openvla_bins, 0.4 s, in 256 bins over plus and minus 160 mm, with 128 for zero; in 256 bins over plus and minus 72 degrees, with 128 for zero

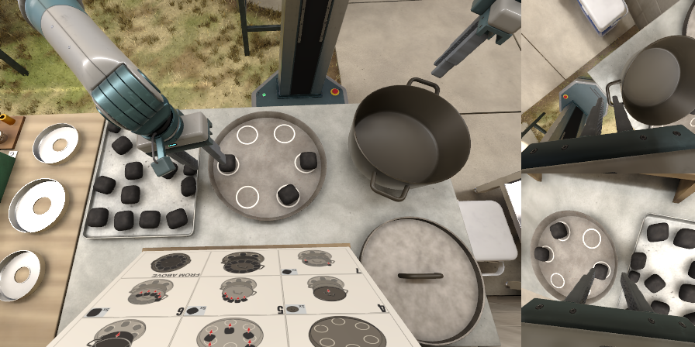R -126 -29 585, 22 29 93, -97 17 18, 60. L 416 -247 565, -11 35 93, -45 82 -36, 22. Camera 1426, -3 -34 -94

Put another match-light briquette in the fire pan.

106 139 124 153 162 168 120 128 128 128 128 128 128 44
